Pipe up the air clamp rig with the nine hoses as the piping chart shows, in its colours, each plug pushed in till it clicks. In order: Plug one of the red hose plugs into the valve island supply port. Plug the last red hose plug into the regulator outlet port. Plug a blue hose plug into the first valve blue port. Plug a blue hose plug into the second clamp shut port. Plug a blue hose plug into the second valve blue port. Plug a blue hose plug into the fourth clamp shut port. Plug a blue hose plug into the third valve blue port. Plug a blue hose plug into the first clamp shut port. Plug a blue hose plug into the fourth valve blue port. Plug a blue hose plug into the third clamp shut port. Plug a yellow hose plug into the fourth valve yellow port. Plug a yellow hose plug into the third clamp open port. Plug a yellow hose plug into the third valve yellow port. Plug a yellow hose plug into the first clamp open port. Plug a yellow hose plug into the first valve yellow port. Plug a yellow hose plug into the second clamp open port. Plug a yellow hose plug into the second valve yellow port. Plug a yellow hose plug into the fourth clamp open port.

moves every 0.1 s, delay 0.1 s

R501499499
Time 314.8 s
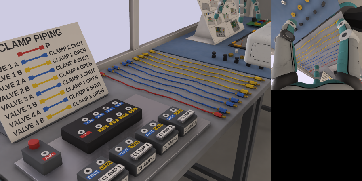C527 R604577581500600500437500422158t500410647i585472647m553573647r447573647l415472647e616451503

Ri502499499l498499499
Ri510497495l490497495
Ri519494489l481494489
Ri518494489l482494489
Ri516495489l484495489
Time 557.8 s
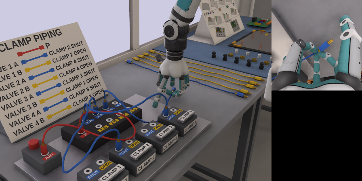C527 R532635505500600500592500461003t500491633i591470644m506508632r494508633l401468640e569483471

hold
R501498499500499500500l502500501
R499493498500493500500l502501501
R497487498499486500500l502501501
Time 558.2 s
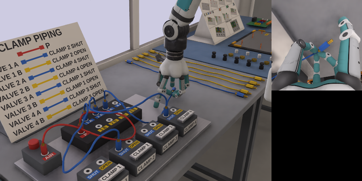C527 R532634505500600500593500463003t500491633i589471645m506508632r494508633l405469643e570483470

R494479497499478500500l502501501
R493473495499471500500t500506495m497496496r504495496l502500501
R492471494498468500500t500507494m496495495r505494495l502500501
R491471495498468500500t500508493m496494495r505493494
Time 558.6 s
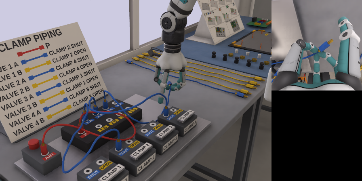C527 R529625503500600499600500500003t500491633i589471645m505508632r494508633l408470644e572477466

R491471495499469500500t500509492m495493494r506493493
R492472495499469500500t500510492r506492493
R494473494498468499500t500511491m495492493r507492492
R497475493497468498500
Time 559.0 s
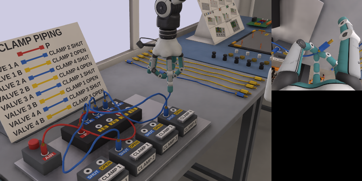C527 R524612500502600497588500547002t500491632i589471645m505508632r494507632l409470645e575471460

R501479491497468498500
R504481490497468498500
R508485488497469497500
R511488487497469496500
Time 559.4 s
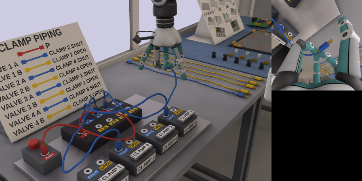C527 R525603496507600495555500583002t500492632i589471645m505508632r494507632l409470645e578467456

R515491486498469494500
R519493485498469493500
R522496483499469493500
R523497482500469493500
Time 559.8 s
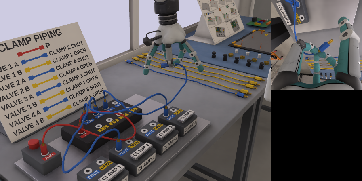C527 R532600490518598498510500599002t500492632i589471645m505508632r494507632l409470645e580463451

R524498481500469492500t500510492
R524499482501470492500t500509493m496493494r506493493
R524500482502470493500m495492494
R524502481503469493500m496493494
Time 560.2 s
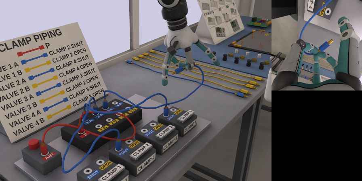C527 R542599482527596511463500593002t500492632i589471645m505508632r494507632l409470645e583460444

R524507481504470494500m495492494r507493493
R522515482504472495500t500510492m495492493r507492492
R515528486503479496500t500509493m496493494r506493493
R508537490502488498500t500507494i499501500m497494495r506494494
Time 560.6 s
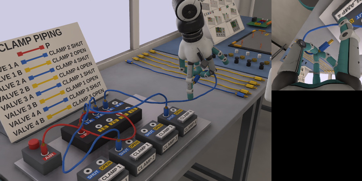C527 R552605475526592529427500568002t500492632i589471645m505508632r493507632l409470645e581459439

R503534494501495499500t500506495m497495496r505495495
R501525497t500508494m497494495r506494494
R501515499t500509493i501500500m496493494
R501508499t500508494m496494495
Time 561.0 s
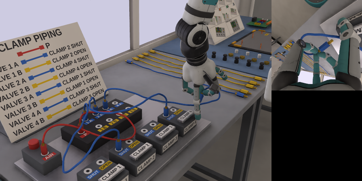C527 R553618472526591532422500563002t500492632i588472645m505508632r493507632l409470645e570466441

R501503500t500504497i500500501m498496498r504497497l501501500
Ri499500500
hold
Rm498496497l501500500
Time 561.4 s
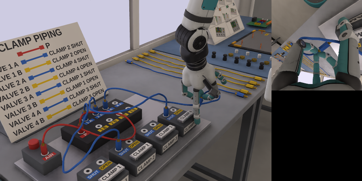C527 R552620472526591532422500563003t500492632i588471646m505508632r493507633l410471645e570467441

R501499500t500505496i501500499
R496503498
R492506496
R494506496
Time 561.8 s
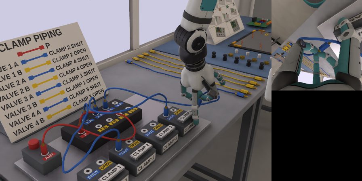C527 R550621471526591532422500563003t500492632i588471645m505508632r493507633l411471645e568468441

R497504498r504496496
R499502499t500507495i501501500m497495496r505495495
R499500498t500508494m497494495
R499497497t500509493m496493494r506494493
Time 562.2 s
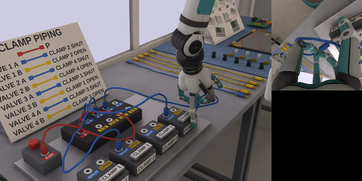C527 R549623470526591531422500562002t500492632i588469645m505508632r493507633l411471645e566469440

R498493496r507493493
R498492495t500510492m495492493r507492492
R498492494
R498492494
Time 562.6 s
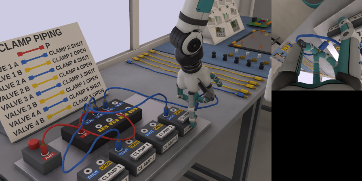C527 R548620468526591532422500563002t500492632i589470645m505508632r493507632l411471645e568468438

R498493493t500509493m496493494r506493494
R497494493t500508494m497494495r506494495
R497494492t500508493m496493494r506493494
R497495492
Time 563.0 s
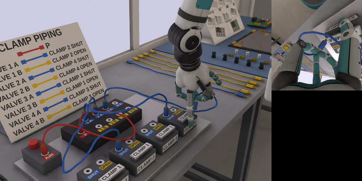C527 R546617465526591532422500563002t500492632i589471645m504508632r493507632l411471645e569466436

R497497493t500507494i502499499m497494495r506494495l498499499
R497498493t500506495i503499499m498495496r505496496l497499499
R498498494t500503498i505498498m500497498r503498498l495499498
R503497500i508498496l492498496
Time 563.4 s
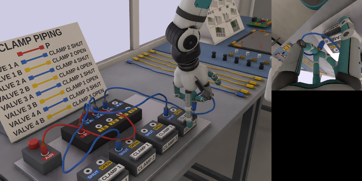C527 R545616462526591532422500563002t500492632i592470644m504509632r493507632l408470644e569466434

R507496506t500504497i508498495m499496498l492498495
R506497506t500505496m498495497r504497497
R503498503t500506495i499500500r505496496l501500500
Ri495501503l505501503
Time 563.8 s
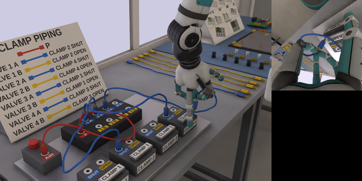C527 R546615464526591532422500563004t500491633i599468640m505509633r493507633l401468640e571465435

hold
R502497500i495502503l505502503
R502487500i495502503l505502503
R501477500500501500500
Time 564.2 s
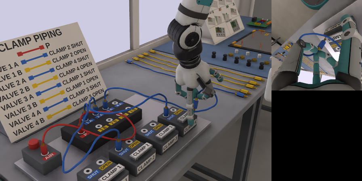C527 R546613464526591532422500563003t500491633i593470643m505509633r493507633l407470643e573463434

R497470494500506500500i497501502l503501502
R492468487501512499500t500505496
R484473478501519499500t500506495m498495496
R478481471501525498500t500507495i499500500m498494496r505495496
